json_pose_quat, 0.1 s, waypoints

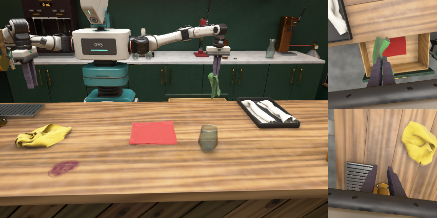R 516 -220 1111, 0 0 -100, 100 7 0, 29. L 159 692 1071, 0 0 -100, 7 -100 0, 4. Base. Camera 1569 420 1463, -91 -2 -40, -3 100 1
{"right": {"position": [0.516, -0.220, 1.111], "rotation": [0.002, -0.680, -0.733, 0.001], "gripper": 0.029}, "left": {"position": [0.159, 0.692, 1.071], "rotation": [0.002, 0.999, 0.037, 0.000], "gripper": 0.004}, "base": [0.000, 0.000, 0.000]}

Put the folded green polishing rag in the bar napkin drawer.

{"right": {"position": [0.516, -0.219, 1.111], "rotation": [0.003, -0.684, -0.730, 0.001]}, "left": {"position": [0.146, 0.705, 1.069], "rotation": [0.002, 0.999, 0.034, 0.001], "gripper": 0.005}}
